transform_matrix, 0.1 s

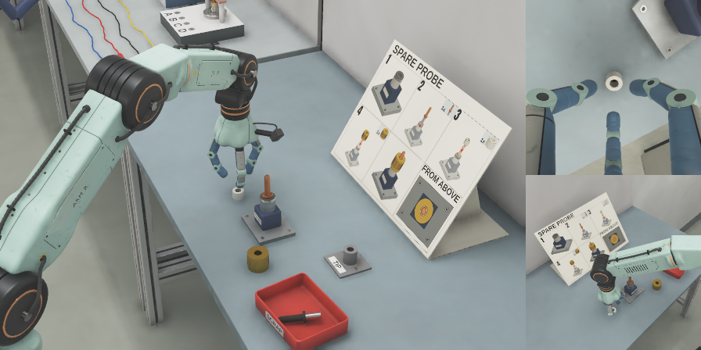R 406 460 60, -1 0 -100, -86 -51 0, 44, tips 0 -30 146, 26 15 146, -26 15 147. Camera 201 -1008 1066, 14 81 -56, 98 -19 -2
matrix: 0.506 -0.862 -0.006 0.406 -0.862 -0.506 0.003 0.460 -0.005 0.003 -1.000 0.060; gripper: 0.044; thumb: 0.000 -0.030 0.146; index: 0.026 0.015 0.146; middle: -0.026 0.015 0.147

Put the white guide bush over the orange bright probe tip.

matrix: 0.506 -0.862 -0.004 0.406 -0.862 -0.506 0.006 0.460 -0.008 0.001 -1.000 0.052; thumb: 0.000 -0.031 0.146; middle: -0.027 0.015 0.146
